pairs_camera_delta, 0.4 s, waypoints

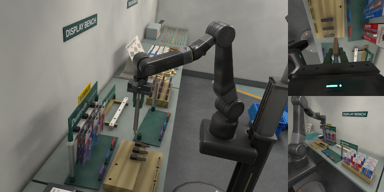R -30 44 1204, -10 88 46, -98 -18 13, 22. Base. Camera 880, 10 -88 -47

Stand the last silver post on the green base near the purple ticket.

position x=+25 y=-9 z=+82 rotation rx=+0.2 ry=+0.1 rz=+0.0 grip=-22 | base forward=+0 left=+0 turn_left=+0.0
